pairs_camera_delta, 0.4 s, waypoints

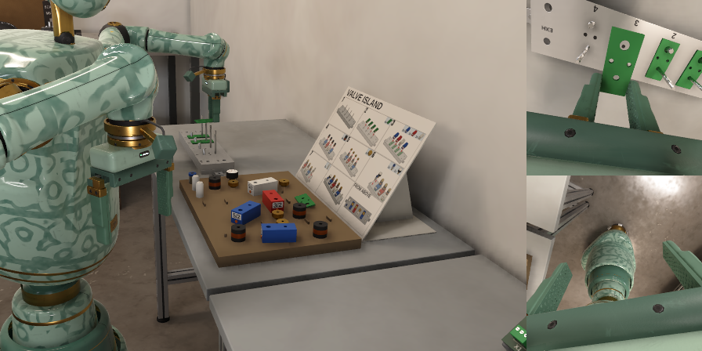R -187 66 798, -3 94 34, -55 27 -79, 110. L -152 -182 1691, -3 94 34, -37 -32 87, 31. Base. Camera 520, 3 -94 -34

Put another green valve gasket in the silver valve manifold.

R: position x=+0 y=+0 z=+0 | L: position x=-3 y=+3 z=+19 rotation rx=+0.3 ry=+3.4 rz=+1.4 grip=-10 | base forward=+0 left=+0 turn_left=+0.0
